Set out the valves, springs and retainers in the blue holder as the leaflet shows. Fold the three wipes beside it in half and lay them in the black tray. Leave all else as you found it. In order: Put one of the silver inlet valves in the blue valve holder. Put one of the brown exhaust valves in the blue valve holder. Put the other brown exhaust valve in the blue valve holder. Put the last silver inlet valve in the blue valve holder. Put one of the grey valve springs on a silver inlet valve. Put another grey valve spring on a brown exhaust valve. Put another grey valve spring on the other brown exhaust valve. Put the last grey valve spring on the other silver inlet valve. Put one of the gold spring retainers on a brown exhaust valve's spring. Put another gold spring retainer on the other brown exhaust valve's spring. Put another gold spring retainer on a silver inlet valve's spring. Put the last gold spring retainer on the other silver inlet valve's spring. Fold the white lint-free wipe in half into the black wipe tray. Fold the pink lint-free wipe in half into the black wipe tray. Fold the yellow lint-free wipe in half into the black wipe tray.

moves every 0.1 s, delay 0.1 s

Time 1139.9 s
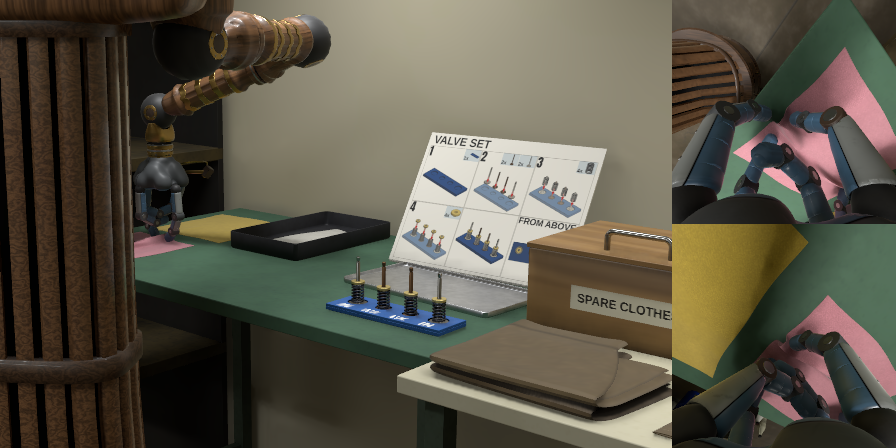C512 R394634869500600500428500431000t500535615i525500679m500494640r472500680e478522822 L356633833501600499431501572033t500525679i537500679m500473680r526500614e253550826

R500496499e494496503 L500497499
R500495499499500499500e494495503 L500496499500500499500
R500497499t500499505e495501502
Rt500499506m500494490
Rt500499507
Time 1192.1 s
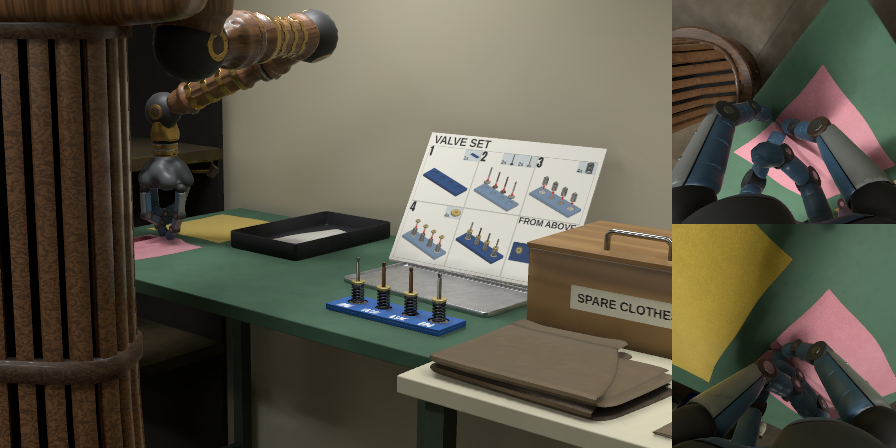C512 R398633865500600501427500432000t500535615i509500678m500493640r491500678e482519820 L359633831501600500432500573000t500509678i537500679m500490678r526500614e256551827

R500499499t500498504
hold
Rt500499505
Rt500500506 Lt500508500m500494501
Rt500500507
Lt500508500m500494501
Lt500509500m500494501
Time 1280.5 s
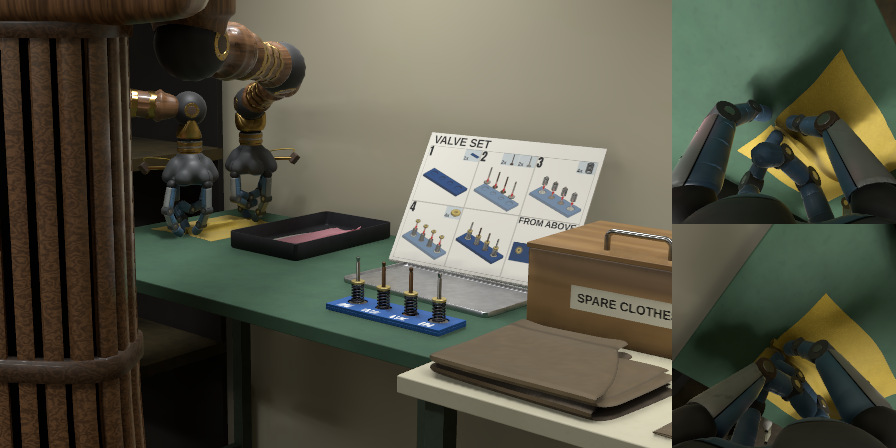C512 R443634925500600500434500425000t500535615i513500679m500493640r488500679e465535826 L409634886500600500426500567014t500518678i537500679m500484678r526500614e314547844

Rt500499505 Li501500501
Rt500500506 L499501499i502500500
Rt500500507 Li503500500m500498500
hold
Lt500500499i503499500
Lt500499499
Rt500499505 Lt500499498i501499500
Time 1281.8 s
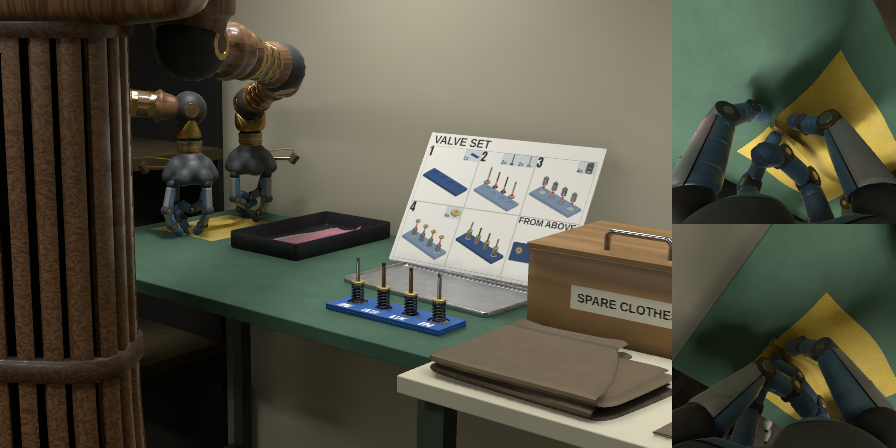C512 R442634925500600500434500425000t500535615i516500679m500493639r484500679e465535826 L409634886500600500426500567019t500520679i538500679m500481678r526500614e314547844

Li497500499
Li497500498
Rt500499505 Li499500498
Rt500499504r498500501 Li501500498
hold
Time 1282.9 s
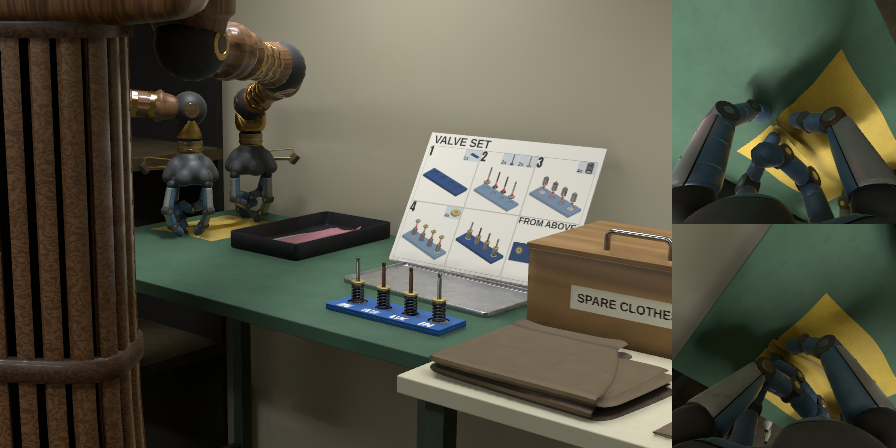C512 R442634925500600500434500425000t500535615i519500678m500493639r482500678e465536826 L409634886500600500426500567029t500526678i537500679m500477678r526500614e314547844

Rt500499505 Lt500501500
Lt500498500
Li499500501
hold
Rt500499506
Rt500499507
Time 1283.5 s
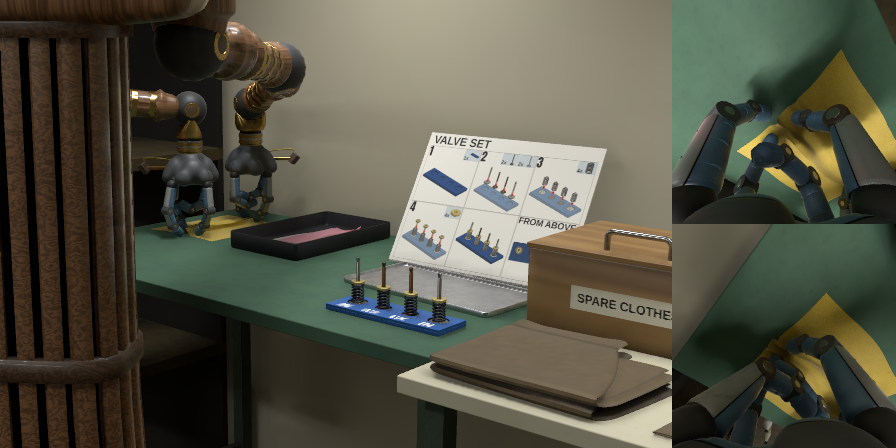C512 R442634925500600500434500425000t500535615i518500678m500493639r481500678e465536826 L409634886500600500426500567034t500527678i537500679m500474679r526500614e315547844

hold
Li501500500
Li501500499
Rt500499504i506500500r494500500 Li502500499
hold
Ri506500500r494500500 Li501500500
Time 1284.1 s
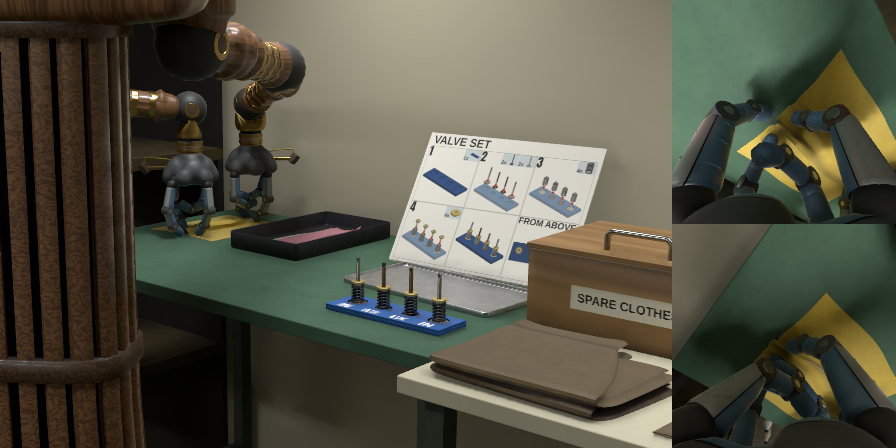C512 R442634925500600500434500425000t500535615i520500678m500493640r479500678e465536826 L409634886500600500426500567034t500527678i538500678m501474678r526500614e315547844

Rt500499505i506500501r494500501 Li499500500
Rt500499506 Lt500499501
hold
Rt500500508
hold
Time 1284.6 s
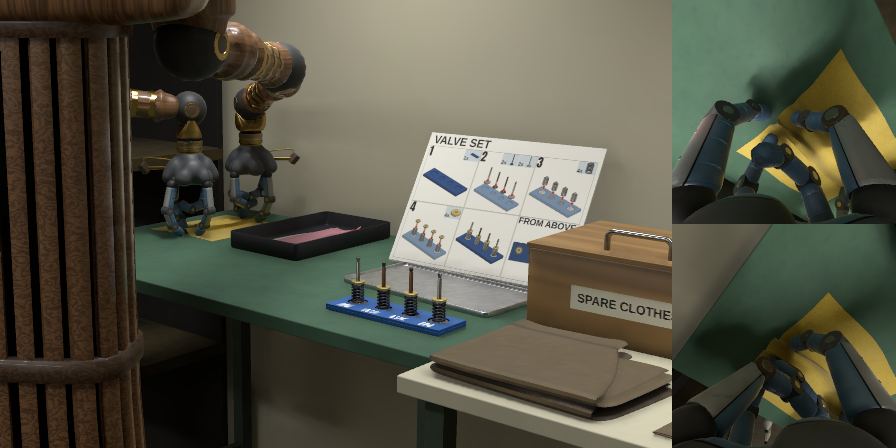C512 R442634925500600500434500425000t500535615i526500678m500493639r474500678e465535826 L409634886500600500425500567033t500526679i537500678m501474679r526500614e314547844

Rt500499507 Lt500500499
Rt500499505 Lt500501499
Rt500498504 Lt500502498
Lt500501500
Rt500499506
Lt500510502m499494500
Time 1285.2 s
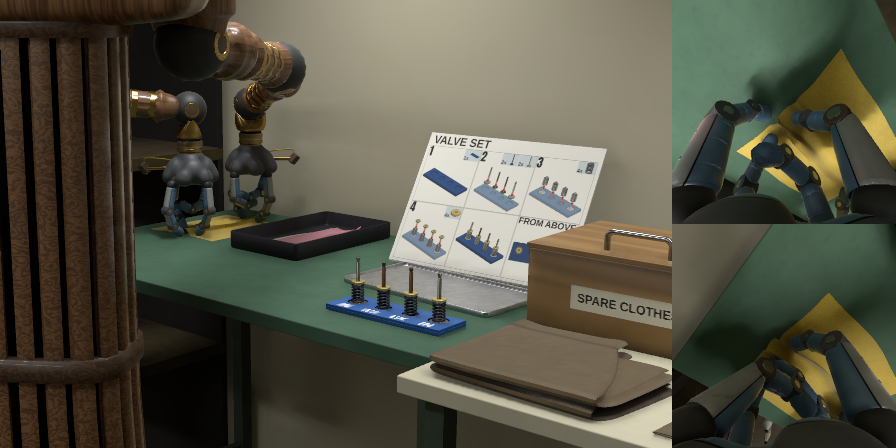C512 R442634925500600500434500425000t500534614i526500678m500493639r474500678e465535826 L409634886500600500426500567034t500528678i537500678m501474678r526500614e314547844

Rt500500507 Lt500510501
Lt500511501m499494500
Lt500510500i500500501m500492501
Lt500505501
Rt500499505 Lt500500501
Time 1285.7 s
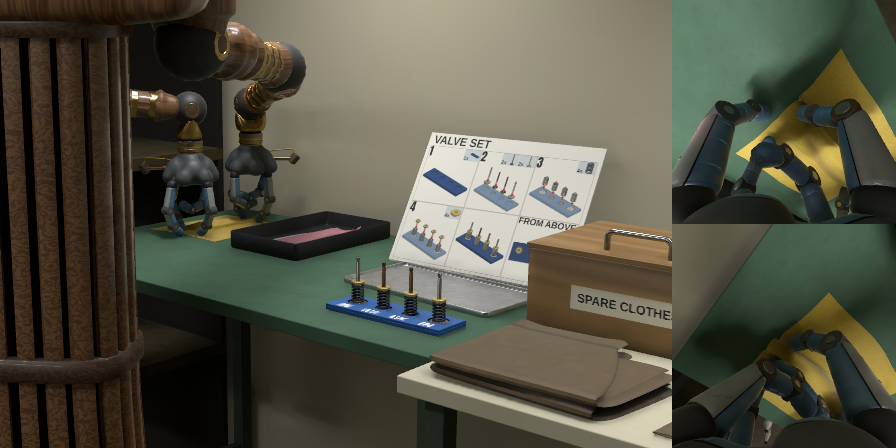C512 R443634925500600500434500425000t500535615i526500678m500493640r474500678e465535826 L409634886500600500426500567054t500540678i537500679m500467678r526500614e314547844

Lt500497501
hold
Lt500495498i501501500
Rt500499506 Lt500494498i501502500
Rt500499507 Lt500496498
Lt500501501
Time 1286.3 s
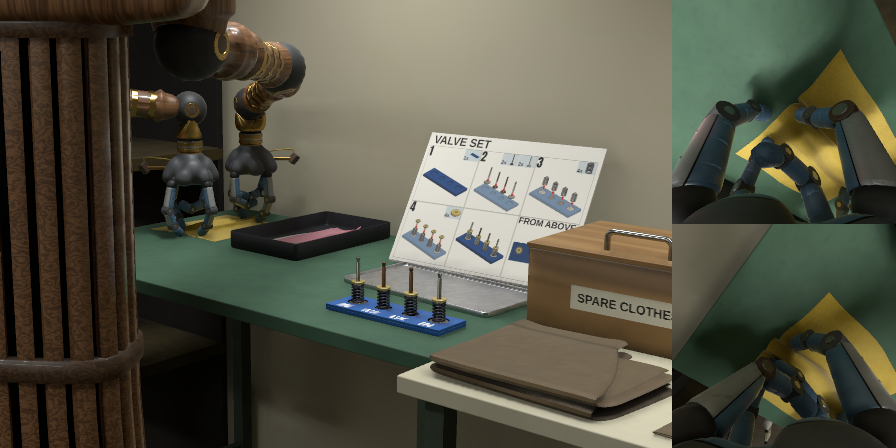C512 R442634925500600500434500425000t500535615i526500678m500493639r474500678e465536826 L409634886500600500425500567049t500534678i537500679m500465678r526500614e314547844

Lt500504501
Ri506500500r494500500
Rt500499505
Rt500499504i507500500r493500500 Li501500501
Ri508500501r492500501
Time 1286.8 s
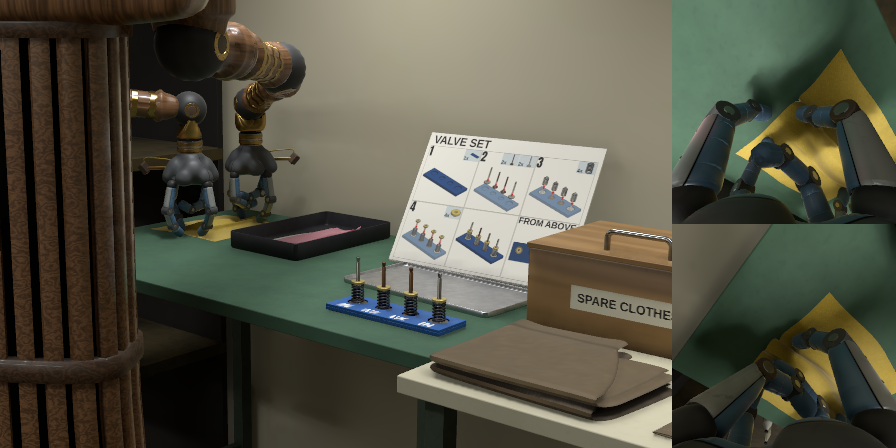C512 R442634925500600500434500425000t500535615i531500678m500493640r469500678e465536826 L409634886500600500425500567053t500537679i537500679m500465678r526500614e314547844

Rt500499505 Li501499501
Rt500499506
Rt500500507
Li501499500
hold
Rt500499507 Li502499500
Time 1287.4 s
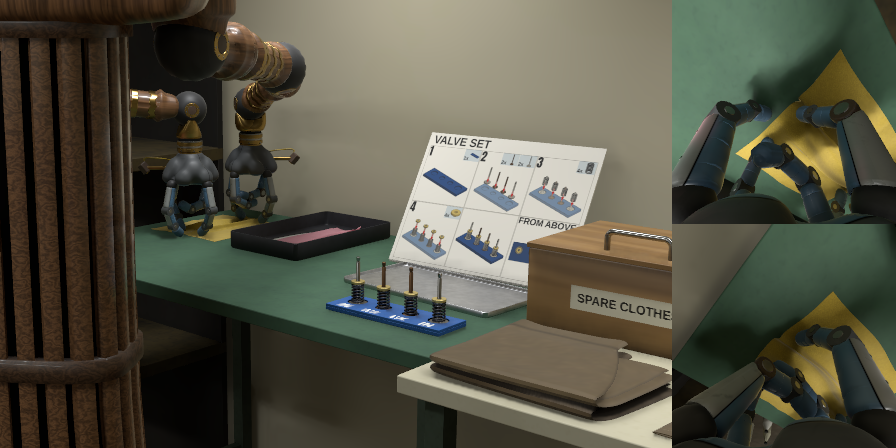C512 R442634925500600500434500425000t500535615i536500678m500493639r464500678e465535826 L409634886500600500426500567053t500537679i537500679m500465678r526500614e314547844

Rt500499505
Rt500498504
Li501499501
Rt500499505 Li500499501
R500496498t500500506 L499498499i500500501
R500494498t500500507 L499495499i499500501
R499492499 L499492499i499501500
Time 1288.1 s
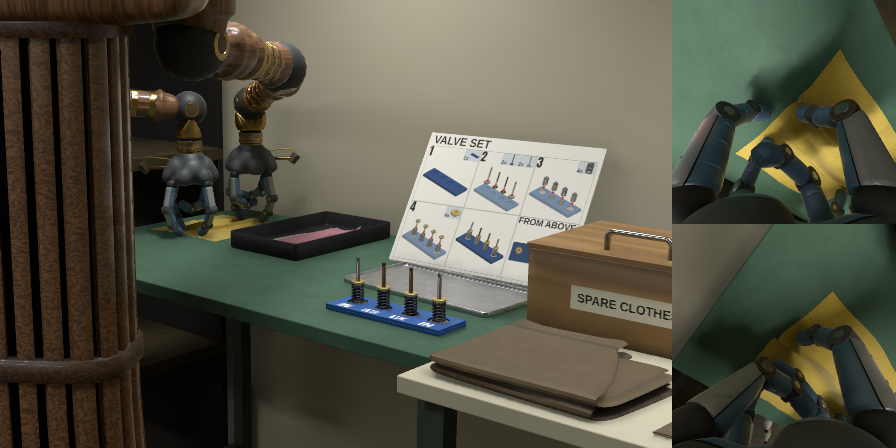C512 R443633925500600500434500425000t500535615i537500679m500493639r463500679e466535826 L409633886500600500426500567054t500537679i538499680m500464679r526500614e314547844

R498491499 L498491500
R496490499t500499507 L496492502e501495501
R495491500t500499505 L495492503i500500499e500494501
R495492500t500498504 L496493503
R496494500 L497495502
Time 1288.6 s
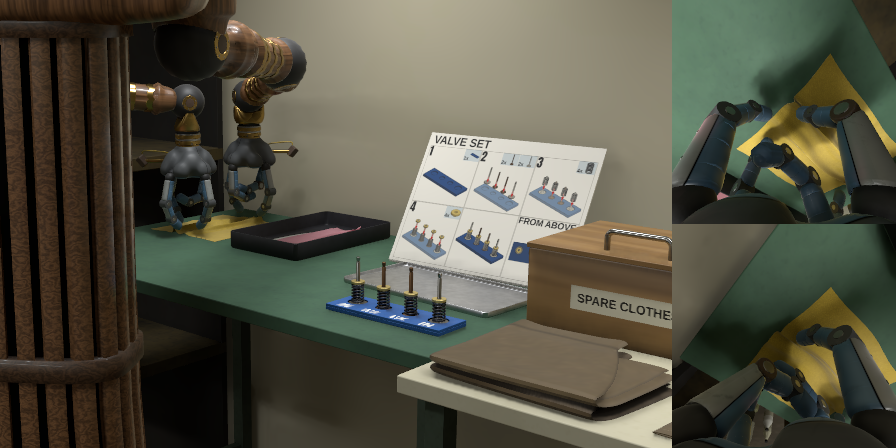C512 R441629926500600500434500425000t500535615i537500679m500493640r463500679e465533826 L408629888500600500426500567054t500537679i537500679m500463679r526500614e313544845

Rt500499505
R498498498t500500506 L498498499
Rt500500507
hold
Lt500513500m500494499
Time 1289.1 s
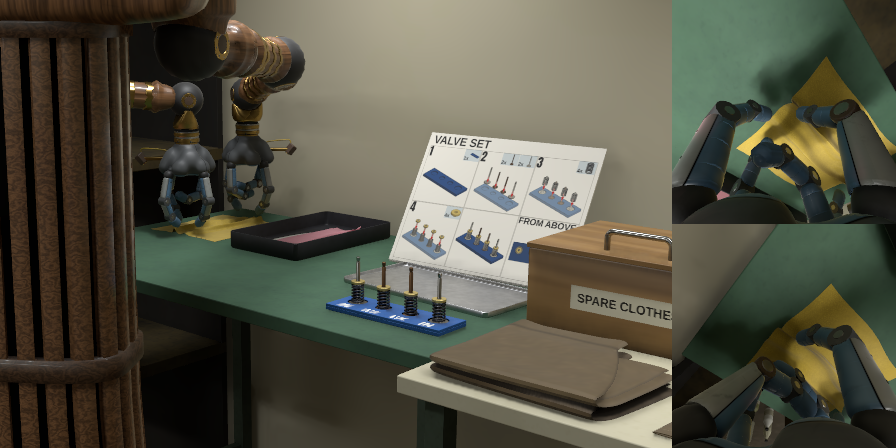C512 R440628926500600500434500425000t500535615i537500679m500493639r463500679e464532827 L407628888500600500426500567054t500537679i537500679m500463679r526500614e312544845

Rt500499507 Lt500515501m500492500
Rt500499504 Lt500515501m500492500
Lt500517500m500490501
Lt500516500m500490501
Rt500499505 Lt500516499m500490501
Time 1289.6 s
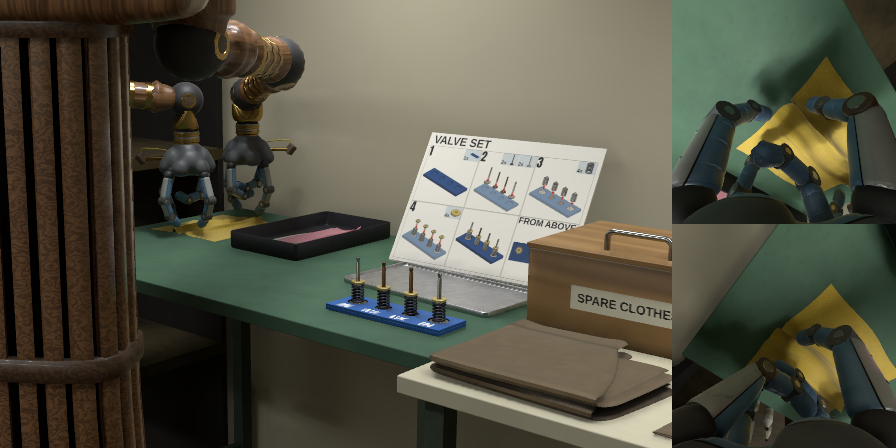C512 R440628926500600500434500425000t500535615i537500679m500493639r463500679e464532827 L407629888500600500426500567088t500560679i537500679m500453679r526500614e312544845

Rt500499506 Lm500490501
Rt500499507 Lm500490500
Lm500491500
Lm500491499
Lm500491499
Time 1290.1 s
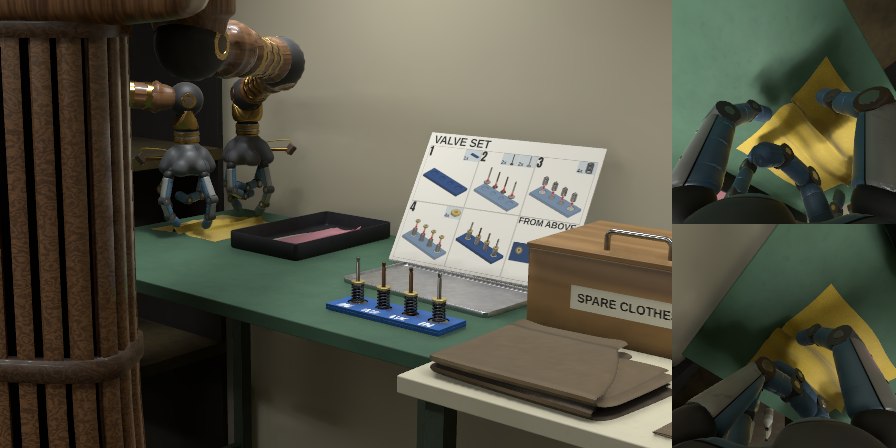C512 R440628926500600500434500425000t500535615i537500679m500493640r463500679e464533827 L407629888500600500426500567116t500572679i537500679m500437680r526500614e312544845

Rt500499504 Lm500491499
hold
Ri506500499r494500499
Rt500499505i508500500r492500500
Rt500499506i509500501r491500501
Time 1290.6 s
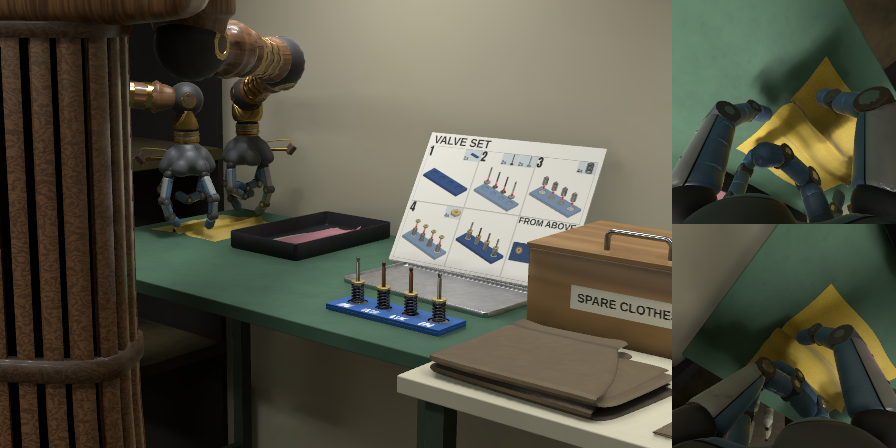C512 R440628926500600500434500425000t500535614i539500678m500493639r460500678e464533827 L407629888500600500426500567124t500572679i537500679m500428679r526500614e312544845

Ri510500501r490500501
Rt500500507i510500501r490500501
Ri510500501r490500501
Ri510500500r490500500
Rt500499505i510500500r490500500
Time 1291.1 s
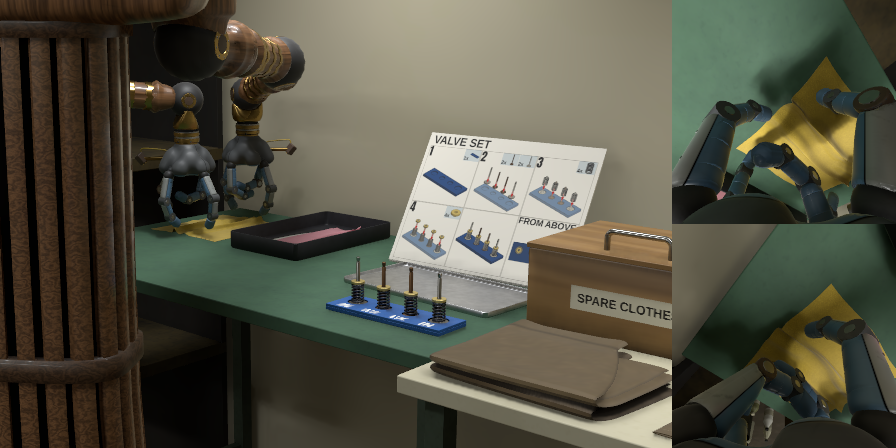C512 R440628926500600500434500425000t500535615i554500680m500493640r446500680e464533827 L407629888500600500426500567125t500572679i537500679m500428679r526500614e312544845

Ri509500500r491500500
Ri510500500r490500500
Ri510500499r490500499
Rt500499506i508500499r492500499
hold
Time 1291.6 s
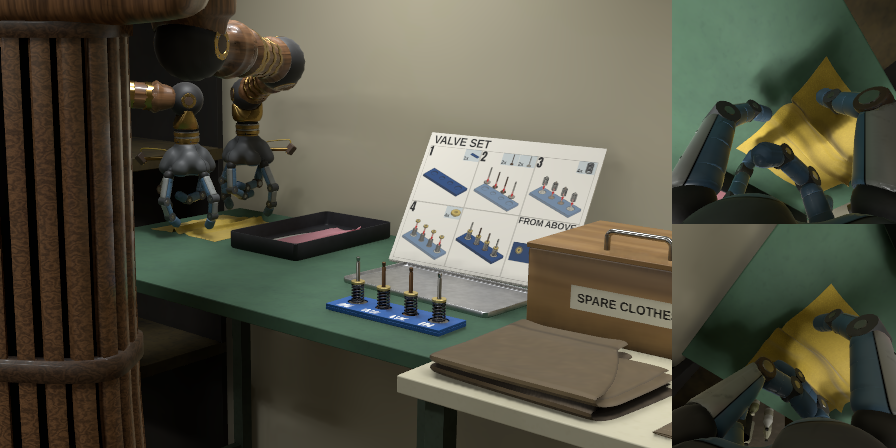C512 R440628926500600500434500425000t500535615i569500679m500493639r431500679e464533827 L407629888500600500426500567125t500572679i537500679m500428679r526500614e312544845

R500499498t500499507 L500500499
R500502498 L500502499
R499505498e487505503 L499505499
R499508498 L499508499
R499507499 L499508499
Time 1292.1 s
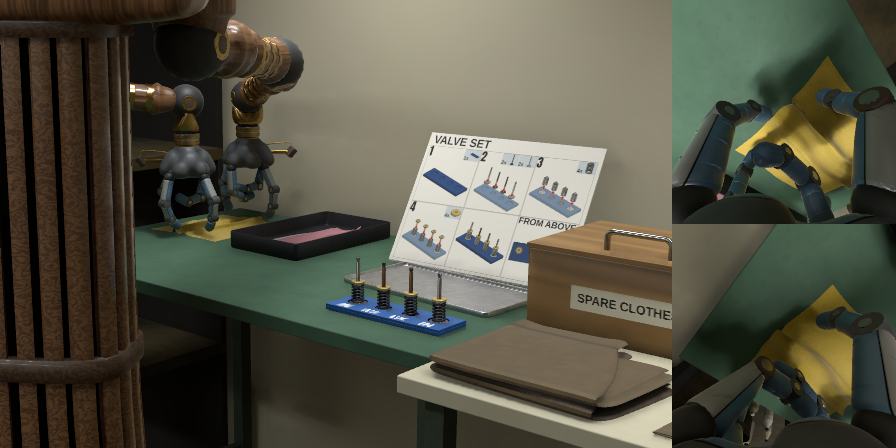C512 R441630926500600500434500425000t500535614i572500679m500492638r428500679e464533827 L407630888500600500426500567125t500572679i537500679m500428679r526500614e313544845

R499505498 L499506499
R499503498 L499503499
R499502498 L500502499
R499501498 L500501499
R500501498 L499501499
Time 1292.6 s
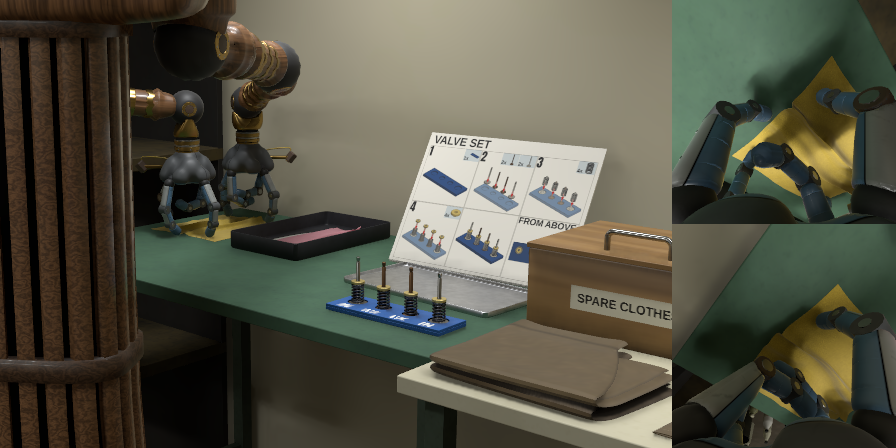C512 R440634926500600500434500425000t500535614i572500679m500492638r428500679e462535827 L407634888500600500426500567125t500572679i537500679m500428679r526500614e313546844

L499501499
R499500498
Rt500499507
Rt500499508
Lm500499501
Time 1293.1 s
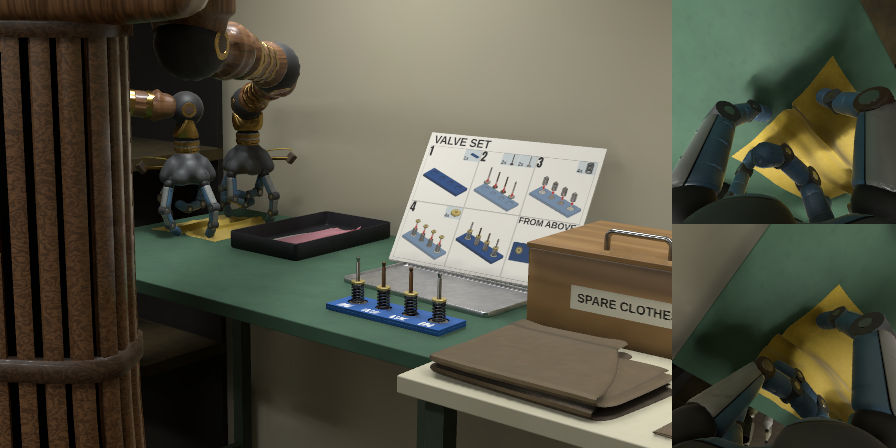C512 R441634927500600500433500425000t500535615i572500679m500493639r428500679e462535827 L407634888500600500426500567125t500572679i537500679m500428679r526500614e313547844

Lt500508500i501500501m500489500
Ri500499500 Lm500486500
hold
Lm500491499
Rt500499507 Lm500501500
Li502499501m500505500
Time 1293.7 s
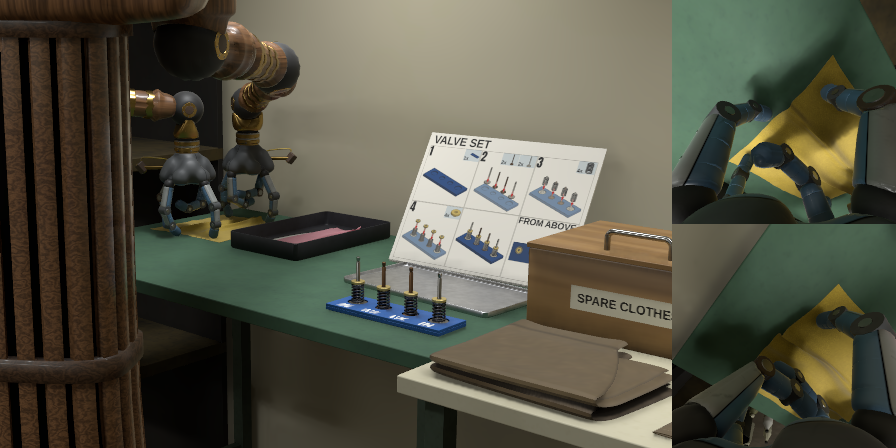C512 R441634927500600500433500425000t500535614i572500679m500492638r428500679e462535827 L407634888500600500426500567146t500580679i537500679m500414679r526500614e313547844

Rt500499507 Lm500506500
Li503499501m500504500
hold
Li504499501
hold
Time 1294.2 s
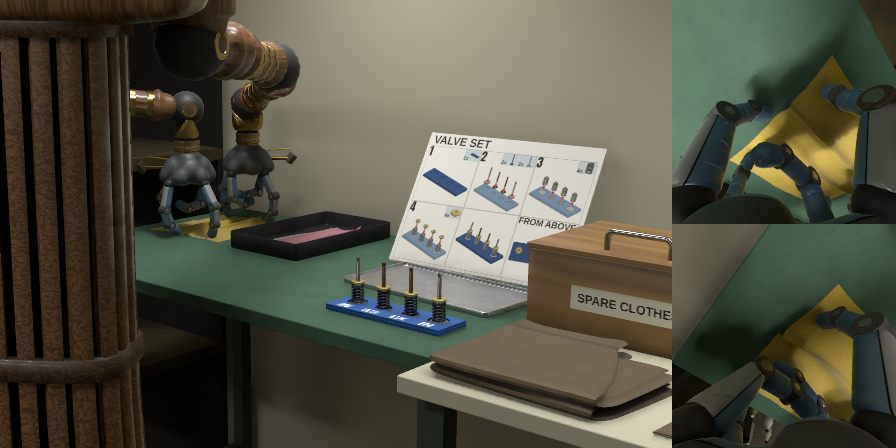C512 R441634927500600500433500425000t500535614i572500679m500492638r428500679e462535827 L407634888500600500426500567141t500580679i537500679m500420679r526500614e314547844

Rt500499507i500499501 Li504499501
Rt500499508 Li504499501
Ri507499500r492500500 Li504499501
Rt500499507i512499500
Ri514500499 Lm500501500
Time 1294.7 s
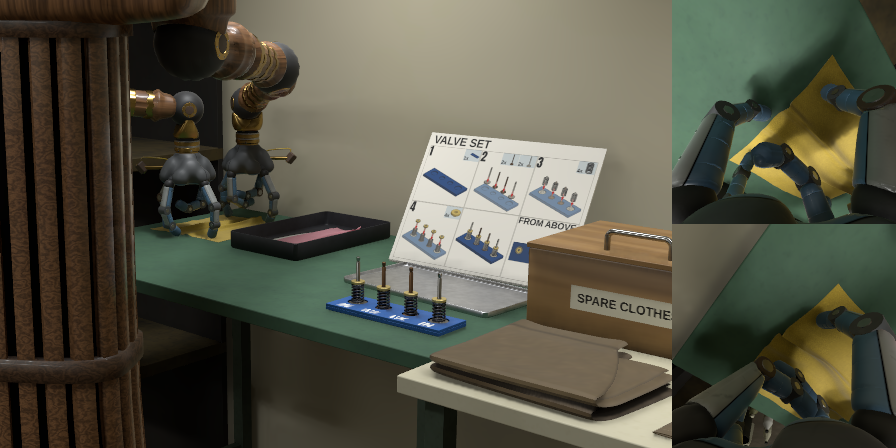C512 R440634927500600500433500425000t500535615i574500679m500493639r425500679e461535827 L407634888500600500426500567141t500580679i538500679m500420679r526500614e314547844

Ri513500499 Li503500502
Ri507501499r497500501 Li502500502
Rt500499507i496501500r495499501 Li501500502
Rt500499508i492500501r493498501
R499499498i491500500r492498500 Li501500501
